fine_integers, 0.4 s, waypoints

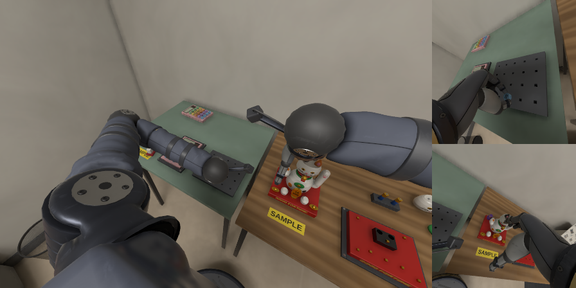R 433 85 270, 0 0 -100, 100 0 0, 96, tips 15 -12 123, 21 106 124, 4 106 125, -13 107 122, -28 104 102. L 391 299 59, 2 3 -100, -70 -71 -3, 5, tips 15 -31 124, 17 -59 126, 7 -43 68, -10 -41 61, -21 -40 55. Base. Camera 112 55 601, 53 49 -69, 67 -74 0
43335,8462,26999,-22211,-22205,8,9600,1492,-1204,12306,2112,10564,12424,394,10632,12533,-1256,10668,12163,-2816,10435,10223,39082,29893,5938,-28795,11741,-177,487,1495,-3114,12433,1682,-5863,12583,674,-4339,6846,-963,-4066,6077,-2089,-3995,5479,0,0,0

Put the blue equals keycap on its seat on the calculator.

43276,8477,27036,-22218,-22210,3,9600,1492,-1200,12307,2113,10562,12425,393,10631,12533,-1256,10666,12164,-2816,10434,10224,37786,34900,5993,-26702,15980,-207,0,1691,-4693,11959,1866,-4381,12065,676,-4344,6467,-960,-4158,5720,-2110,-4069,5225,0,1,-2
